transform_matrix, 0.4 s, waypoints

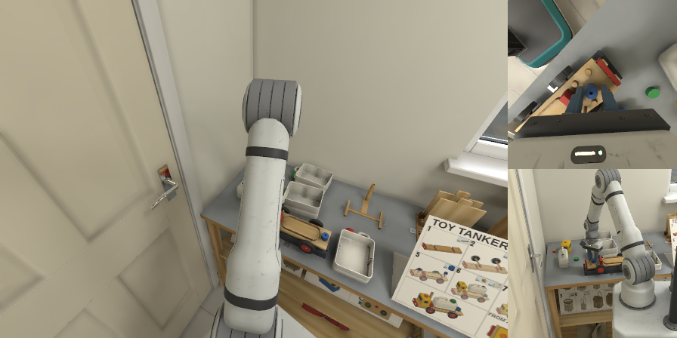R 292 -408 846, 1 1 -100, 89 -45 0, 33. Base. Head -51 39. Camera -22 83 1534, 49 -60 -63, -78 -63 0
matrix: 0.451 0.892 0.012 0.292 0.892 -0.451 0.015 -0.408 0.018 0.004 -1.000 0.846; gripper: 0.033
base: 0.000 0.000 0.000
head: -0.888 0.680

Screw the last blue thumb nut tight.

matrix: -0.343 0.939 0.001 0.292 0.939 0.343 0.000 -0.408 -0.001 0.001 -1.000 0.845
